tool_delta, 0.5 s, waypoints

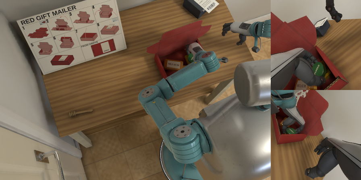R 456 1248 627, -2 100 1, -77 -2 64, 62, tips 16 8 124, 21 85 126, 4 85 125. L 289 1318 560, 0 100 0, 36 0 -93, 45, tips 15 -14 124, 21 -74 125, 4 -73 126. Base. Camera 2139, 1 96 29, 100 -1 0

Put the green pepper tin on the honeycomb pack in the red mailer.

Rt500500500i500500500m500500500 L500500500500500500510t500505500i500495500m500495500 B500500500
